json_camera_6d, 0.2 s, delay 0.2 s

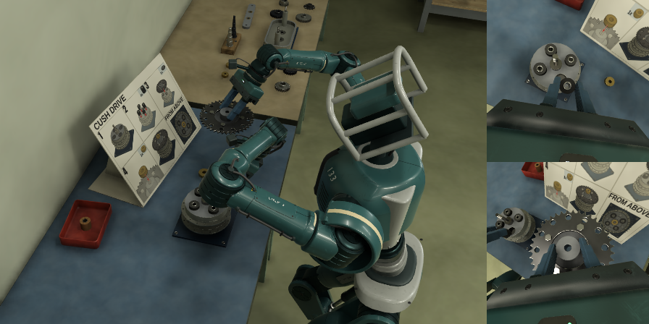R -48 -155 1795, -60 74 31, -44 -63 64, 43. L -50 45 1666, -62 60 50, -4 -66 75, 29. Base. Camera 2168, 5 -74 -67
{"right": {"position": [-0.048, -0.155, 1.795], "rotation": [-0.668, -0.248, -0.701, -0.441, -0.628, 0.642], "gripper": 0.043}, "left": {"position": [-0.050, 0.045, 1.666], "rotation": [-0.783, -0.441, -0.439, -0.044, -0.665, 0.746], "gripper": 0.029}, "base": [0.000, 0.000, 0.000]}

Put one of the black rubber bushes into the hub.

{"right": {"position": [-0.047, -0.157, 1.793], "rotation": [-0.665, -0.251, -0.703, -0.441, -0.628, 0.641], "gripper": 0.033}, "left": {"position": [-0.067, 0.070, 1.669], "rotation": [-0.774, -0.379, -0.508, -0.158, -0.661, 0.734], "gripper": 0.000}, "base": [0.000, 0.000, 0.000]}
